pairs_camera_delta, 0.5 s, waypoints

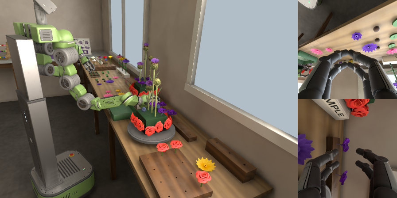R 47 28 1370, 73 11 68, 30 -94 -18, 44, tips 18 -30 147, 18 30 147, -18 30 147, -18 -30 146. L -562 -284 1893, 54 81 24, 9 -34 94, 0, tips 19 8 145, 18 -5 146, -18 -7 145, -18 7 145. Base. Camera 1530, 4 -92 -40

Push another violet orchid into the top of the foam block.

R: position x=+19 y=+7 z=+22 rotation rx=+1.8 ry=-0.1 rz=-2.0 grip=+1 index index_x=+0 index_y=-1 index_z=+0 middle middle_x=+0 middle_y=+0 middle_z=+0 ring ring_x=+0 ring_y=+0 ring_z=+0 | L: position x=+0 y=+0 z=+0 thumb thumb_x=+0 thumb_y=-2 thumb_z=-1 index index_x=+0 index_y=+4 index_z=-2 middle middle_x=+0 middle_y=+4 middle_z=-1 ring ring_x=+0 ring_y=-4 ring_z=-1 | base forward=+0 left=+0 turn_left=+0.0
